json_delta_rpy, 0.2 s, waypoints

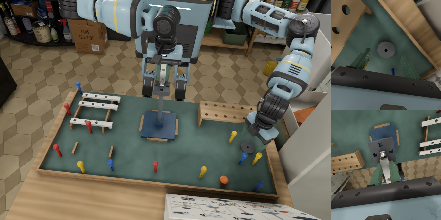R 438 5 1103, 0 0 -100, 2 -100 0, 19. L 537 376 904, 0 0 -100, 87 50 0, 79. Base. Camera 1061 30 1630, -66 -1 -75, -8 99 7

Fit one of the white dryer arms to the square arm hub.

{"right": {"position": {"x": 0.1, "y": 0.0, "z": -2.8}, "rotation": {"roll": 0.0, "pitch": 0.1, "yaw": 0.0}, "grip": 0.08}, "base": {"forward": 0.0, "left": -0.1, "turn_left": 0.0}}
